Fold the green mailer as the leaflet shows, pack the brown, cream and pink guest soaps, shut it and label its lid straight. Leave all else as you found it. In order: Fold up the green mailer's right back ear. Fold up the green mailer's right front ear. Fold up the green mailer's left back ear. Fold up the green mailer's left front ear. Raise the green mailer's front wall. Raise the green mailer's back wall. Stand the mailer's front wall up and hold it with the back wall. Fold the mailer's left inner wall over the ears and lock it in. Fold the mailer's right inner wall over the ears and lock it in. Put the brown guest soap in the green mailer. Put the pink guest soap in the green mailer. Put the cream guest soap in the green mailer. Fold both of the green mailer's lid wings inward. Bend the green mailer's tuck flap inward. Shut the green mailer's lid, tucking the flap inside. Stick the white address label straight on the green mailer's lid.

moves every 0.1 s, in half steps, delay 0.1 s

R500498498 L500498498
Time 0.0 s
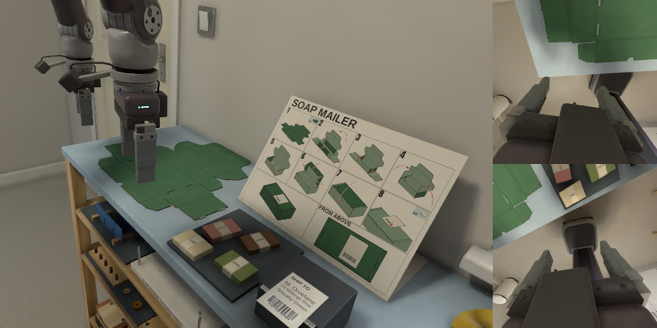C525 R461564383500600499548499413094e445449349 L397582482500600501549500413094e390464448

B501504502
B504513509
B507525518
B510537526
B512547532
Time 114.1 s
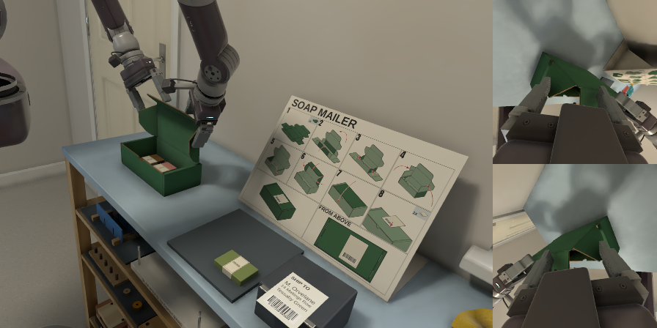C525 R473575462472582550531557424091e459471406 L443574495549582470575443467091e389470483

R472502515494490512496 L513502474490510506496
R476504505496490504500 L505504478496510504500
R482508495500492496500 L494506484502508500497
R484512488502490494497 L488510484506508496500
R484514484504488494500 L483512482506510494500
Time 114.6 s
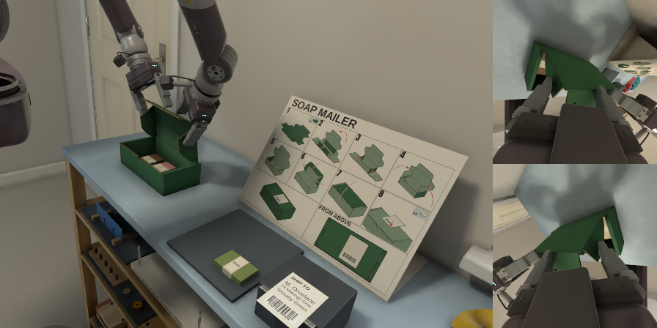C525 R467576464463582544535556425087e459473410 L445575489542582461574444463084e392472483

R481516483510486494500 L483514480504514490500
R481518483514486496500 L483516480504516486500
R481518483514484496500 L483518482504518486500
R483520482512482494504 L483520482506518486504
R488520484510482490500 L484520484508518490500
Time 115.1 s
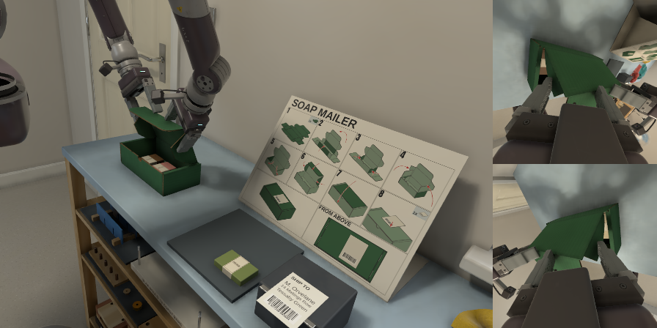C525 R462580460460579547547562437085e459476408 L441579485545579459562439451085e391474483

R488520484506484488504 L484520486510516494504
R492522484504486488500 L484520488512516496500
R492520484504486488497 L486520490512514496500
R498514490502492490500 L492512496508508498497
hold
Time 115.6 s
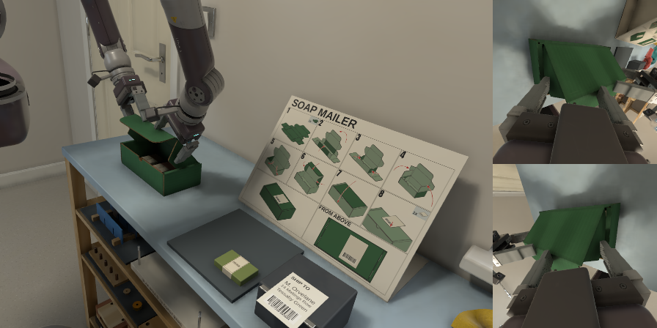C525 R459585456460579546561561449093e458478407 L436584482545579459549440437094e390477483

L500500500
hold
hold
hold
R502482494
R504462492500494496500
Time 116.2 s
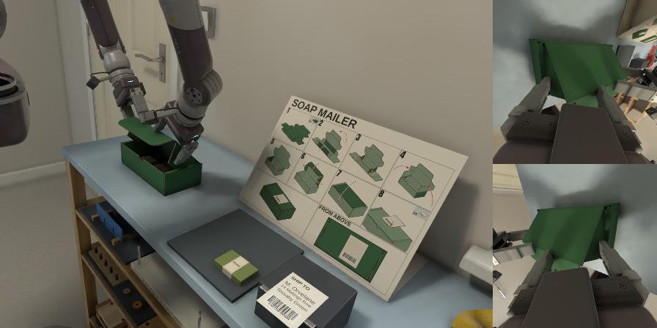C525 R459585455461580546563560450091e458478407 L436585482545580459548440436091e390477483

R498452496507464480500
R490454500515432464460
R480464511519416457460
R471474521521412457467
R463488527521414455500
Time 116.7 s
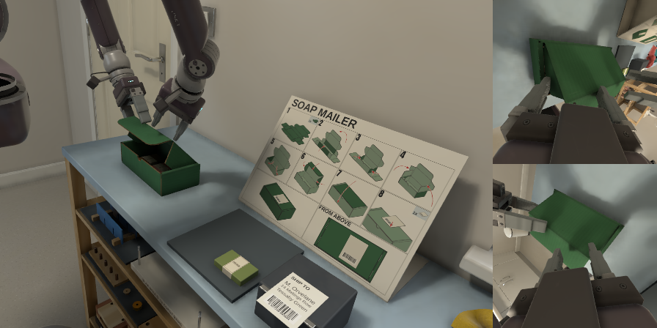C525 R457575456462585536591542496050e453469406 L436585482545580459548440436091e390477483

R461498527521414455500
R465508527521414457500
R469516523519422459500
R478522517511452476500
R486522510504484492500 L502496502502500502497
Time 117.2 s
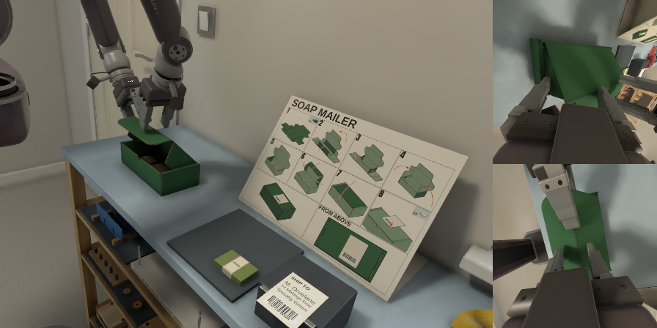C525 R448577463473593527573502568047e441468411 L436585482545580459548440436092e390477483

R494514504 L513478518506498508500
R498504500 L527462537508496514500
L545478545510496516500
L559506544513496518500
L567524542513496518500
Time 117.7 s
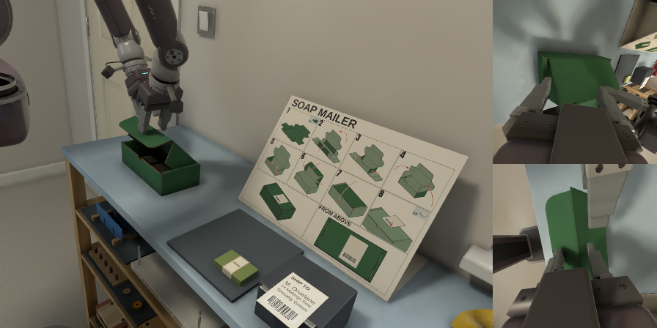C525 R447579464473593526571501570047e440470413 L444580490537586466556450434089e393473482

L565534538512496516500
L551552521512494516500
L532568503512494516500
L516578488512496516500
L505578480512496514500
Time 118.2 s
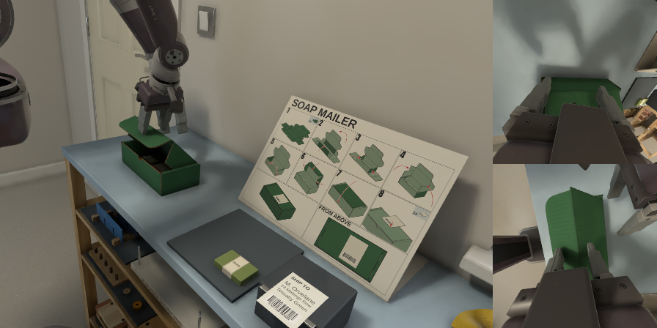C525 R447579464473593526572501570048e440470413 L457592496525594475565465432089e405488481

L500548484508496508500
L494516490
hold
hold
hold
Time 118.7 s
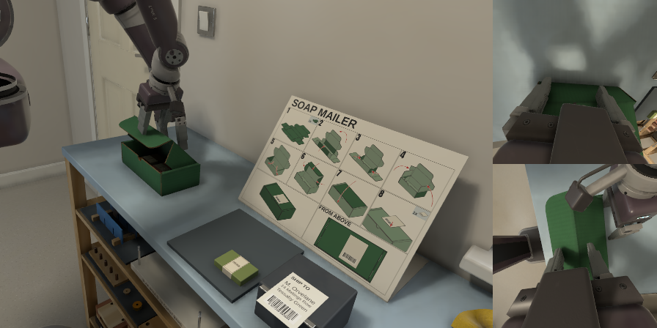C525 R447579464473593526572501570047e440470413 L457603493519596481568473432088e409495478

R496508502504504498500 L496500494502506502500
R496516504506508494500 L492500490502510502500
R498516504510506490500
R502516504510502490500 L494498494500502500500
R504518504506500494500 L496500496
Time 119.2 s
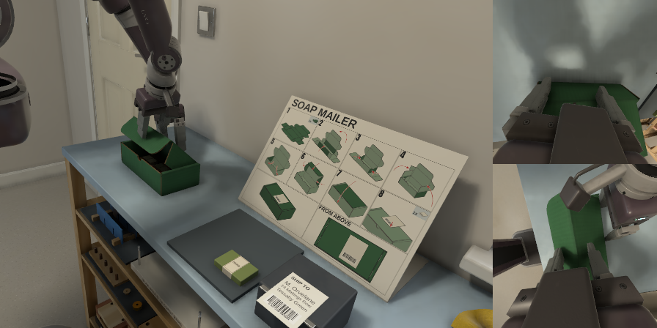C525 R447582465479592532574494567048e439472412 L457603493517597482565475428089e409495477

R506518506502500498500
R506520506498500502500
R506520506
R504522504
R500522502506502494500
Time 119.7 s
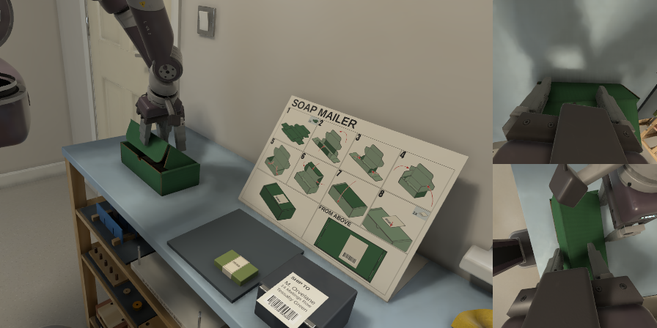C525 R448588466478592531574494567048e440476414 L456603492517597482565475428088e409495477

R496522498516502484500
R492526492519500479505
R490524488
R488522486498500500509
R488522488490500508500
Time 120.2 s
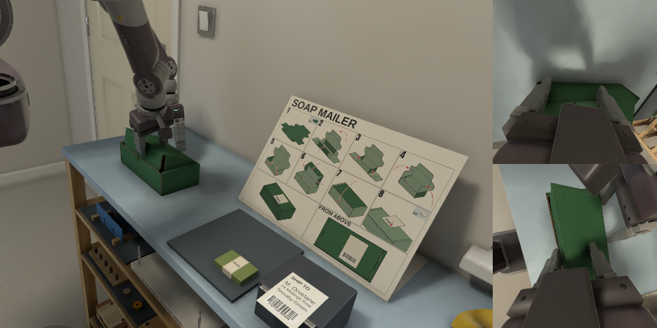C525 R446593465488590541572480566060e435482408 L456603492517597482565475429089e409495477

R488522488488500512504
R490522490488500514500
R492520492488500512500
R494516492
R494510494
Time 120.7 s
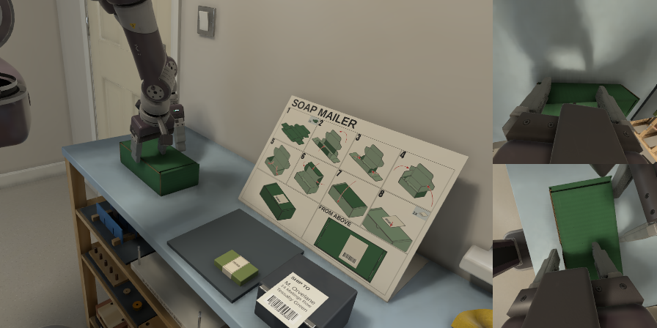C525 R444598464480592533574492567064e439484414 L456603492517597481565475428089e409495477

hold
hold
R496504496
hold
R496502496498500502506 L500494500
R496490496 L502482502
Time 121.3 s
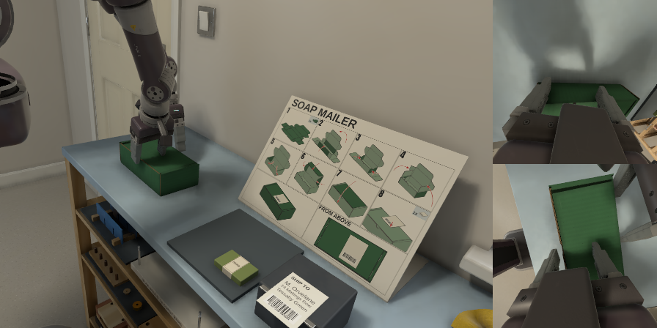C525 R444598463480592533574492567064e439485414 L456603492517597481565475428089e409495477

R500472494 L504466504
R516442484 L500434504
R531424469 L490408508500500500460
R557436448 L465416529500500500460
R576460434e545468459 L442446554500500500460
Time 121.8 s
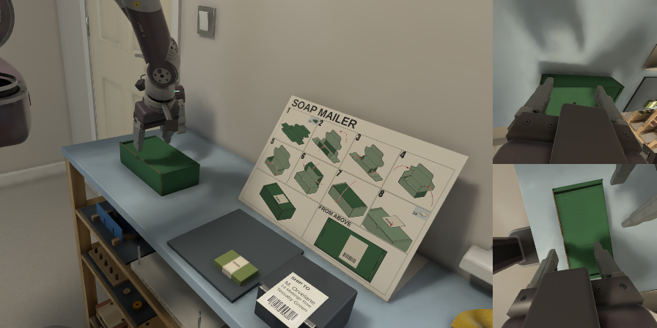C525 R448588460480592532574493567070e440475410 L456590494517597482565475428080e407484477

R584472430e549478461 L428470570e477482525
R580478434e529490479 L428484572e457488543
R549488457e527494475 L451492545e477498525
R517494481 L478496515e490502512
L494498500e500504504
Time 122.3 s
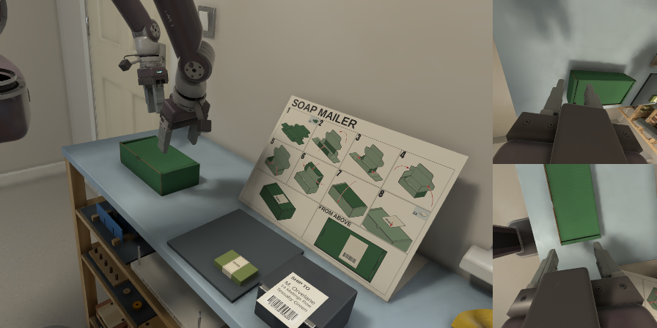C525 R467580444479592532574493567070e450469399 L440581510518597481565474428040e396477485

hold
R500498498
hold
B499500500
B491497499
B476492498
